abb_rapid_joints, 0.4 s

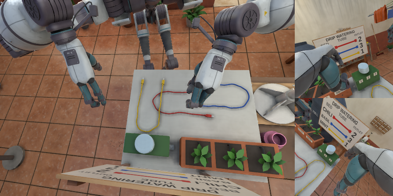R joints 141 67 -65 126 -94 98 -124, 599 -277 347, 0 0 -100, 100 0 0, 119, tips 21 -14 152, 30 130 154, 6 130 155. L joints 142 53 -85 123 66 -50 67, 712 19 318, 24 -43 -87, -86 32 -40, 19, tips 24 -31 133, 25 -86 135, 8 -55 93. Torso joints 280. Base. Camera 865 -82 792, -36 -7 -93, 17 98 -14
T_ROB_R: MoveAbsJ [140.6,67.5,-64.7,125.7,-94.4,98.4,-124.0], vmax, fine, tool0;
T_ROB_R: g_MoveTo 119.0;
T_ROB_R: Set_thumb [21.3,-13.5,151.9];
T_ROB_R: Set_index [30.0,129.6,153.6];
T_ROB_R: Set_middle [5.7,130.2,154.5];
T_ROB_L: MoveAbsJ [141.9,53.0,-85.0,123.3,65.7,-49.7,67.3], vmax, fine, tool0;
T_ROB_L: g_MoveTo 18.9;
T_ROB_L: Set_thumb [24.3,-30.8,133.1];
T_ROB_L: Set_index [25.4,-85.6,135.0];
T_ROB_L: Set_middle [8.2,-54.5,93.3];
Set_torso [280.5];
Set_base [0.0,0.0,0.0];

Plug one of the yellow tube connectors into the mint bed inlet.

T_ROB_R: MoveAbsJ [140.4,67.5,-64.8,125.8,-94.5,98.3,-123.9], vmax, fine, tool0;
T_ROB_L: MoveAbsJ [140.1,48.5,-93.2,124.7,55.5,-25.5,73.3], vmax, fine, tool0;
T_ROB_L: g_MoveTo 19.4;
T_ROB_L: Set_thumb [24.2,-30.7,132.9];
T_ROB_L: Set_index [25.5,-86.1,134.7];
T_ROB_L: Set_middle [8.2,-54.5,93.4];
Set_torso [281.9];
